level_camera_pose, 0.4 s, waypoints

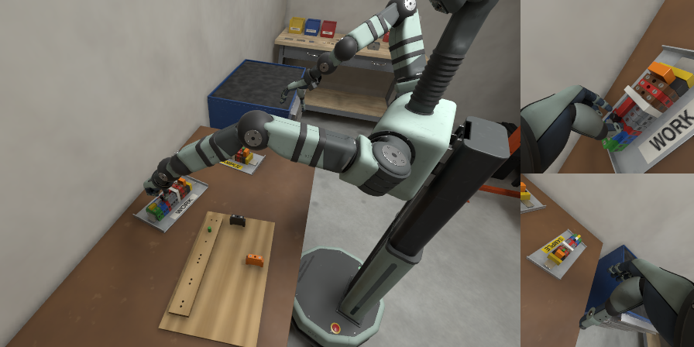R 151 440 888, 0 100 0, -82 0 58, 81, tips 13 -10 103, 18 89 104, 3 89 105, -11 90 102. L -313 645 568, -1 100 -1, 89 0 -45, 15, tips 13 -20 105, 13 -59 106, 6 -37 62, -8 -33 56. Base. Camera 718, 3 68 74, 100 -5 0
R538610472500600500418500558081t500500500i500500500m500500500r500500500 L422661392499600499589500455015t500500500i500500500m500500500r500500500 B500500500

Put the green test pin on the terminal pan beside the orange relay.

L427653388499600499591500458015r500500499
